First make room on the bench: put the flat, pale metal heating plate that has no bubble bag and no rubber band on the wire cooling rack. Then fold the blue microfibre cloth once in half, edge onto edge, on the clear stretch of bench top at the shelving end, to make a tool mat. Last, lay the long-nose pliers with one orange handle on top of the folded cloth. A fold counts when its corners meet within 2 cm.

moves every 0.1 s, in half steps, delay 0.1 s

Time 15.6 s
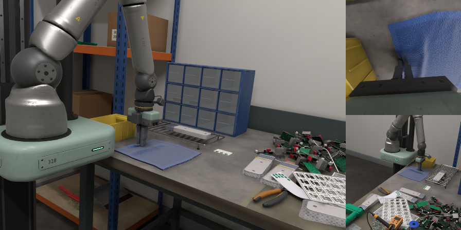C512 R478579489500600500581500442005e453437466

hold
hold
R500502500501500502500
R499500498506500508500
R499498498513500518500
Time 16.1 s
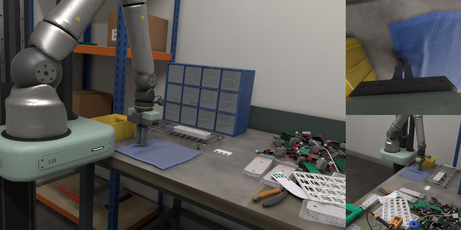C512 R478579489500600500581501442005e454436465

R502494499519500526500
R502490499521500529500
R500488500522500531500
R501488502522500531500
R503488500524500530500
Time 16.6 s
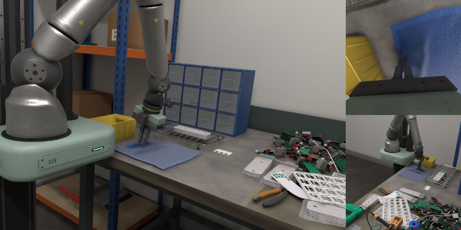C512 R478577489477596516578528444005e470439447

R503488498524500530500
R507488495522500531500
R509490496522500531500
R508492494521502529500
R510492490520500528500
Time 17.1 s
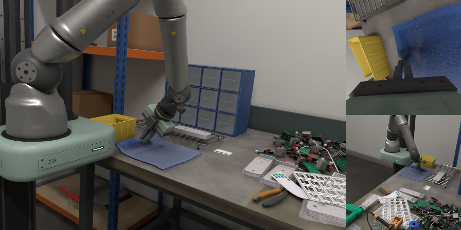C512 R480574488449578537563563455005e486451426

R526492481515500521500
R542492470510500515500e517526473
R549494462506500508500
R554498462502500503500
R559500458501500502500
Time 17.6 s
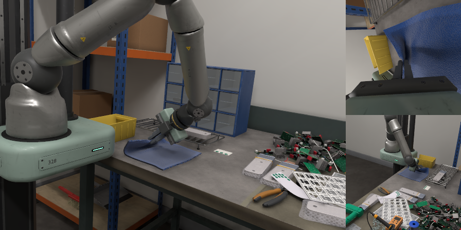C512 R488572482438565544553576462005e491458419

R559500458
R556504458
R554508459499500498500
R550512464497500495500
R546514467495500493500
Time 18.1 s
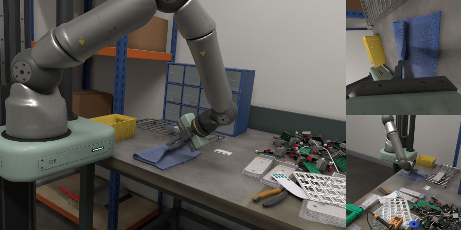C512 R504572470438565544553576463005e494463414

R539514472495500493500
R531514478495500493500
R518508487
hold
hold
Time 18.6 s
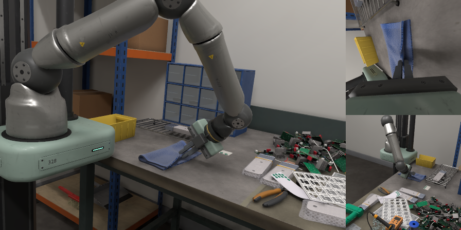C512 R514575463441569542557572460005e496466413

hold
hold
hold
hold
R500500500500500500511
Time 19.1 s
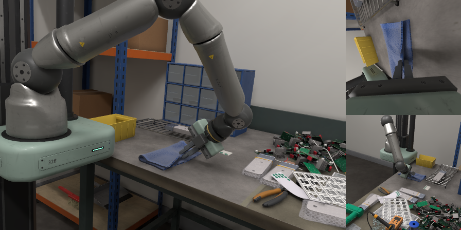C512 R514575463441569542557572460005e496466413

hold
hold
hold
R503496498499500498500
R511482492494500492500
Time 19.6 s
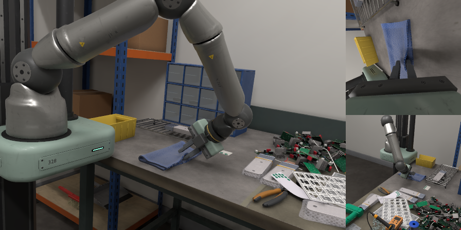C512 R514575463441569542557572460016e496466413

R523468481487502485500
R545464463482504478500
R564470445479506474500
R575482429477510475500
R580492426478512476500
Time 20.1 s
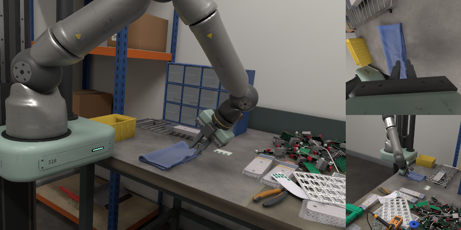C512 R526568453458585532567553448016e488455415

R583496423478512476500
R582496422477510475540
R583494421475512476540
R583494421475512476540e505502514
R583494421477512475516
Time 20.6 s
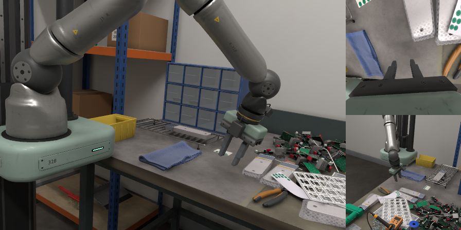C512 R547566434479596518569528433052e488454415

R580498423478512476500
R574512428482508481500
R563526437487506485500
R543530457
R524528478
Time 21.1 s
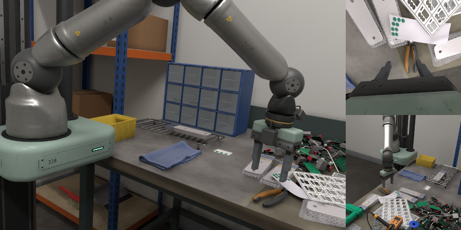C512 R568568414499600501565502424068e492460416

R511520492499500498500
R502512499
hold
R500502500
hold
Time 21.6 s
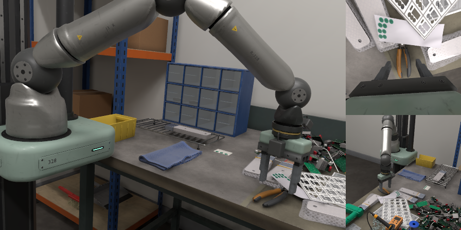C512 R571572411500600500565500424068e495464415

hold
hold
hold
hold
hold
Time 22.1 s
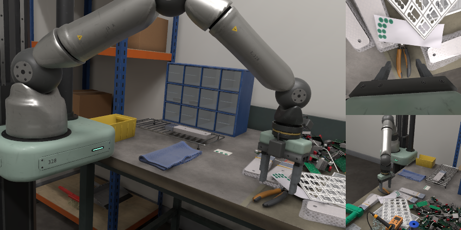C512 R571572411500600500565500424068e495464415

R495510496
R493520493
R494524495
R498524497
R499522498
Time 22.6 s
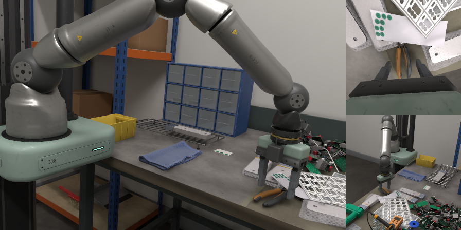C512 R570576410500600500565500424068e496465414

R500518500
R500510500
hold
R500500500
R501500502500500500460
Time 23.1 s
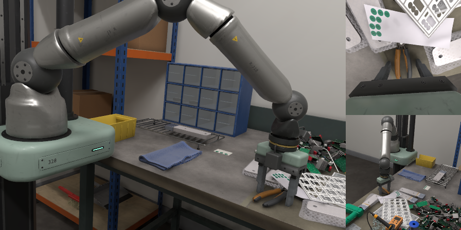C512 R570580410500600500565500424068e497467414

R501500502500500500460
R500500500500500500460
R500500500500500500490
R500500500500500500490
R500500500500500500490
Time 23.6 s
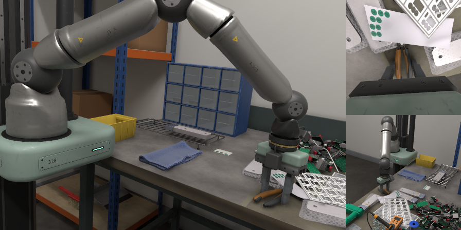C512 R570580410500600500565500424046e497467414

hold
hold
hold
hold
hold
